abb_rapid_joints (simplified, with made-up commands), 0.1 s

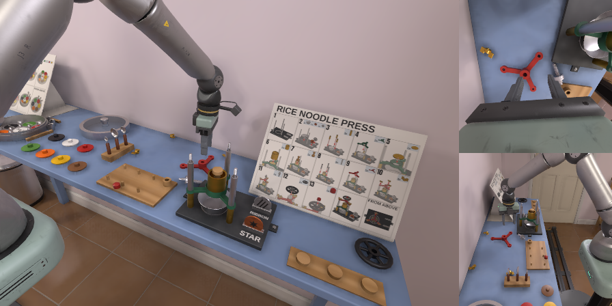R joints 24 35 3 95 -2 50 54, 547 -206 109, -1 0 -100, -96 -27 1, 50. Torso joints 517. Base. Camera -41 -518 490, 80 31 -51, 41 -91 9
MoveAbsJ [24.2,35.4,2.9,94.9,-2.3,50.4,54.3], v10, fine, tool0;
g_MoveTo 50.4;
Set_torso [517.5];
Set_base [0.0,0.0,0.0];

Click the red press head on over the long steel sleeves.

MoveAbsJ [20.9,39.9,2.5,93.3,-2.4,47.0,57.7], v400, fine, tool0;
